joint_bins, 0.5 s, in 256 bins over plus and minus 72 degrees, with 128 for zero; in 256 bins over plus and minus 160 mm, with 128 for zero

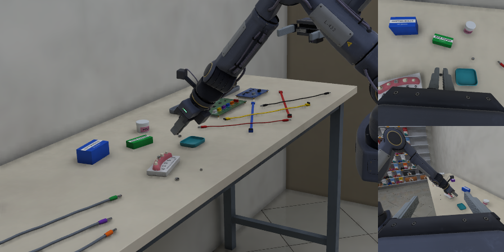R joints 30 12 7 125 73 73 38, 402 -138 295, 37 93 -7, 93 -37 0, 110. L joints -12 49 -20 93 115 4 54, 653 180 73, 65 -12 -75, -17 -99 0, 8. Torso joints 522. Camera -107 1685 620, 41 -86 -30, -91 -42 -4

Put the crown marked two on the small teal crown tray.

128 128 128 128 128 128 128 255 99 149 106 124 151 135 135 0 128
